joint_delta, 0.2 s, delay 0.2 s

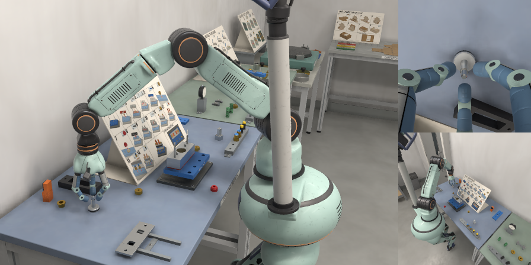R joints -34 38 85 -6 51 38, 458 317 55, -1 -1 -100, 100 -1 -1, 25, tips 0 -21 147, 18 10 146, -18 10 147. Torso joints 272. Base. Camera -201 1256 768, 30 -86 -41, -94 -34 3

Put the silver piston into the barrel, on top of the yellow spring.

R501515504499480501499t500501500i500500500m500500500 B500500500
